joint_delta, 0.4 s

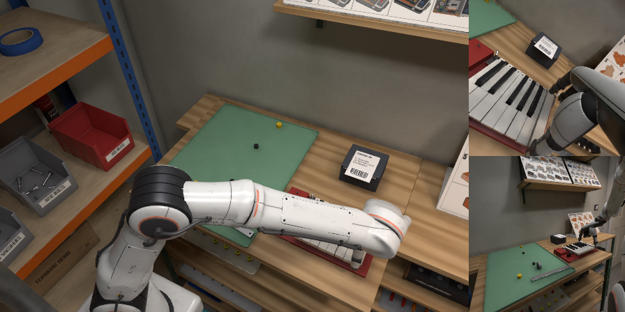R joints 59 22 95 28 56 -96, 484 -458 938, 2 1 -100, 100 -6 2, 93, tips 21 -11 176, 21 143 178, 9 64 89, -14 60 80, -31 59 72. Torso joints 443. Base. Camera -86 -450 1801, 58 38 -71, 47 -88 -9

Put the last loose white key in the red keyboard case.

R500504503507493496485t500510502i500490502m500500500r500500500l501500500 B500500500
